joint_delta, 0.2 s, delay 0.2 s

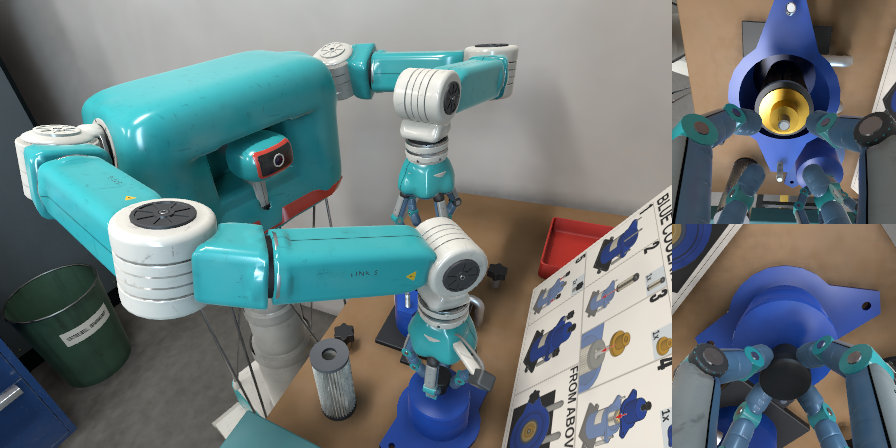R joints 88 20 -87 63 94 -76 -137, 523 -35 99, -1 0 -100, -96 -29 0, 27, tips 0 -19 123, 20 0 122, 0 21 123, -20 0 122. L joints 82 41 -63 109 -88 98 149, 402 104 224, 0 0 -100, 42 91 0, 44, tips 0 29 123, 29 0 123, 0 -29 123, -28 0 123. Torso joints 426. Base. Camera 713 -342 596, -64 54 -54, 69 71 -12

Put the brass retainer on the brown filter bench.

R500500500499500500500485t500523486i470500480m500467478r531500479 L466491472504456471498501t500500501i500500501m500500500r500500501 B500500500
